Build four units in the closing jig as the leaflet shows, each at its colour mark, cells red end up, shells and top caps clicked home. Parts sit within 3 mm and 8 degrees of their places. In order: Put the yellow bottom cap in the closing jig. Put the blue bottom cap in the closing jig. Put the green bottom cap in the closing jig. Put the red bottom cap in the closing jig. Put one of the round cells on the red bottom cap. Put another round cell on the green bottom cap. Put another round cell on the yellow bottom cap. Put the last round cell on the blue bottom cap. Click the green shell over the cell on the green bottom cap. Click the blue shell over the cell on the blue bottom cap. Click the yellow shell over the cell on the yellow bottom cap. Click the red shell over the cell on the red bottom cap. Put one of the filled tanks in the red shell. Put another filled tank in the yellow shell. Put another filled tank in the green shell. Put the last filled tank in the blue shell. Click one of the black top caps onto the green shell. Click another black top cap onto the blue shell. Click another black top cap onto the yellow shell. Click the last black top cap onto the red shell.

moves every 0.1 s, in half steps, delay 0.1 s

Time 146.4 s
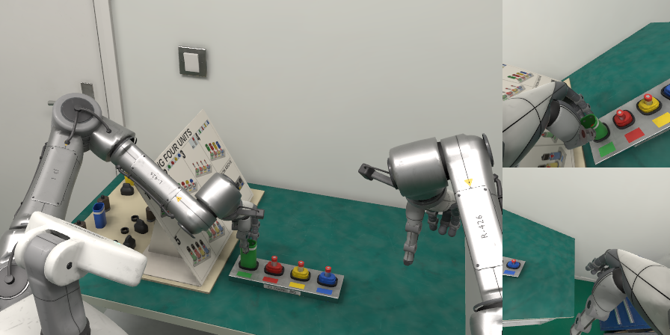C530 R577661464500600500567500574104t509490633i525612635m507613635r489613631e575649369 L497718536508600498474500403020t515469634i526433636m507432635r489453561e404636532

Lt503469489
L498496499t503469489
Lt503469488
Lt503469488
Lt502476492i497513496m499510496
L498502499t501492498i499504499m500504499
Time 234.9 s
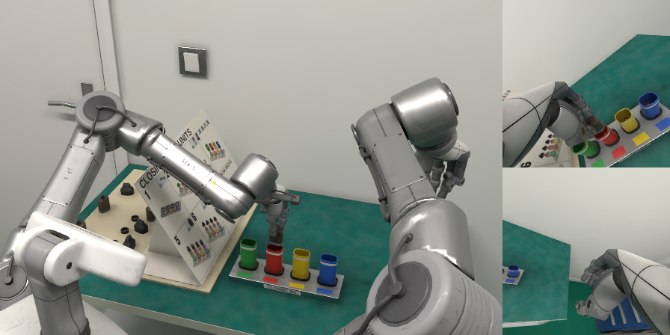C530 R576637464500600500567500574039t514523634i525578635m506578635r489543572e544603358 L513703531500600501470501405016t516465634i526433635m507433635r489454560e420633528

L498498499501500498500t500486496
Lt500486496i499507498
Lt500486496
Lt500486496
Lt500486496
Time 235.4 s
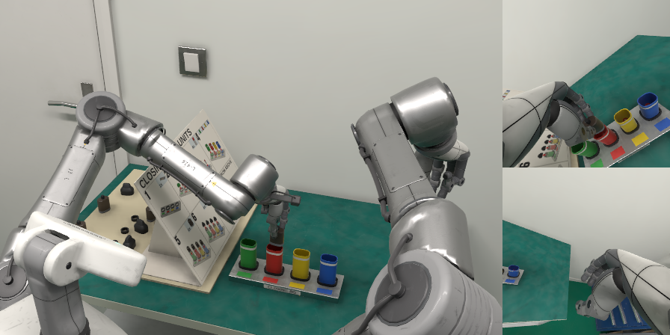C530 R576637464500600500567500574039t514523634i525578635m506578635r489543572e544603358 L514703531501600502470502405016t516465634i526433635m507433635r489454560e420634528

Lt500486496
Lt500486496
Lt500486496
L496498499t500486496
Lt500486496
Lt500486496
Lt500486496
Lt500486496
L496502499500494500500t500486496
L492506497498486499500t500486496
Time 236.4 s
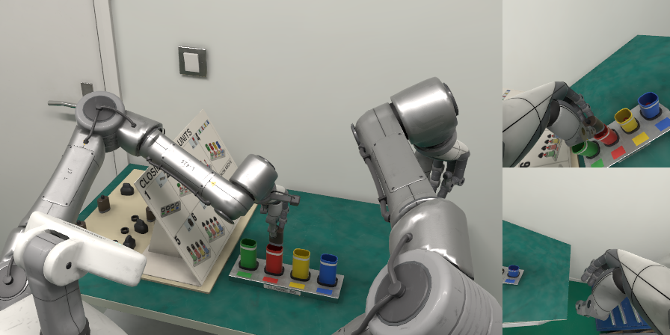C530 R576637464500600500567500574039t514523634i525578635m506578635r489543572e544603358 L513703531501600502470502405016t516465634i526433635m507433635r489454560e420634528

L492506497497488498500t500486496
L495506497498494499500t500486496
L497508498t500486496
L498514499t500486496i498507498
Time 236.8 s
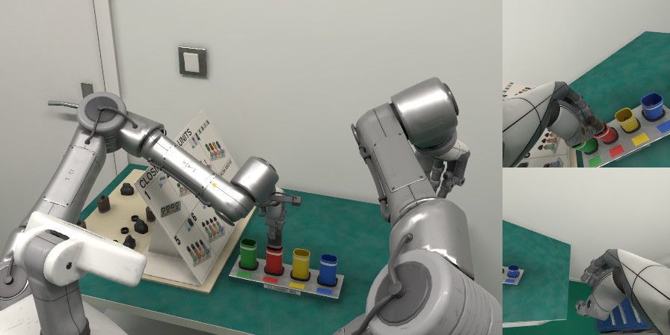C530 R576637464500600500567500574039t514523634i525578635m506578635r489543572e544603358 L512705531501600500477501403016t516465634i526433635m507433635r489454560e420634529

L498520499t500486496
L497522501t500486496
L497520501t500487496
L498518499t500487496
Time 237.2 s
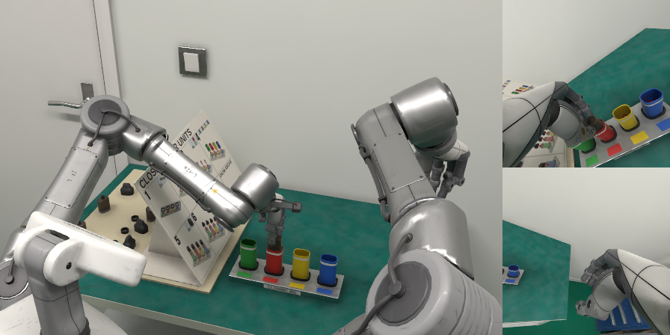C530 R576637464500600500567500574039t514523634i525578635m506578635r489543572e544603358 L512709531501600500477501403016t516465634i525433635m507433635r489454560e421636529

L497516498t500487496
L497510498t500487496e506502499
L498506499t499487496
Lt499487496
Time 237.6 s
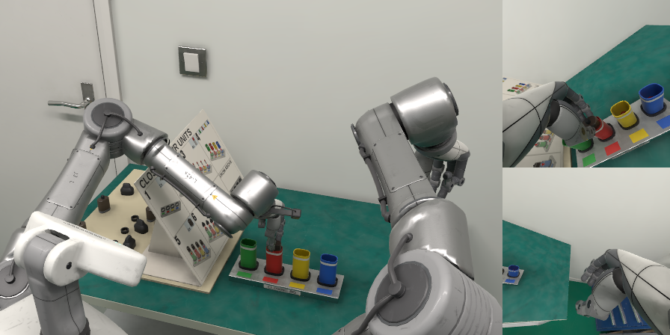C530 R576637464500600500567500574039t514523634i525578635m506578635r489543572e544603358 L512713531501600500477501403016t516465634i525433635m506433635r489454560e422638530

L498500499t499487496
Lt499487496
Lt499487496
Lt499487496
Lt499487496
Lt499493498i500504499m500503499
L498500499t500499500i500501500m500501500
L498502499t500501500i500499500m500499500
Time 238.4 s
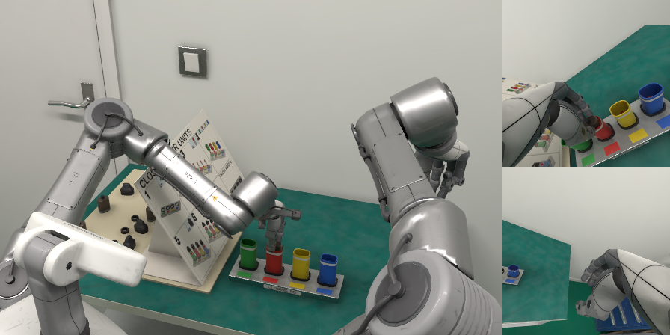C530 R576637464500600500567500574039t514523634i525578635m506578635r489543572e544603358 L512713531501600500477501403016t516465634i525433635m507433635r489454560e422638530

hold
Lt500500499i500499500m500498500
Lt500501500i500498500
L490490505t499505500i500495500m500493501r500500501
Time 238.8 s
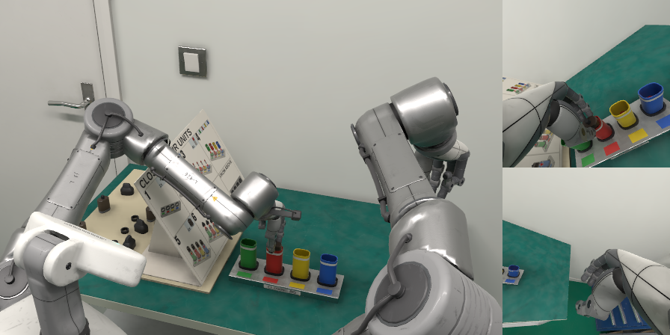C530 R576637464500600500567500574039t514523634i525578635m506578635r489543572e544603358 L512714531501600501477501403019t516467634i526431636m506432634r489454560e422638530

L475472510t499509500i500492500m500488501r500502505
L459452516t499507500m500491501r500503507
L444438523m500497500r500503507
L435428530r500501506
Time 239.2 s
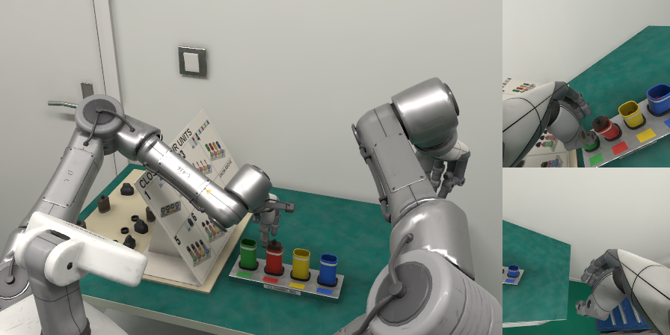C530 R577637464500600500567500574039t514523634i525578635m506578635r489543572e544603358 L508708533501600501477501403036t514475634i526424636m506422635r489456564e416636530

L432424532r500500504e421472494
L430424534e421472489
L430426534499498502500r500500501
L430428534499494502500
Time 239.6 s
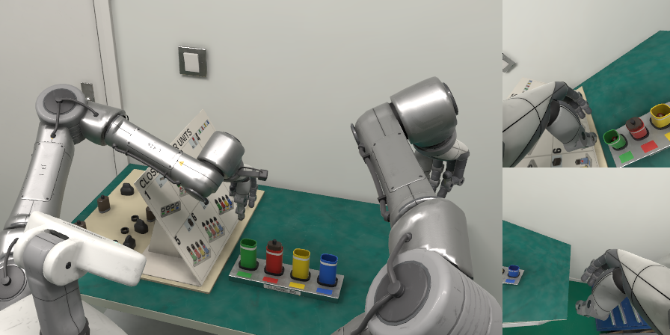C530 R576637464500600500567500574039t514523634i525578635m506578635r489543572e544603358 L493692540502600500477501403037t514476634i526423636m506423635r489457571e398629529

L430428534502488501500
L429430535502484501500
L429432535499482502500
L426434537499480502500e455488481
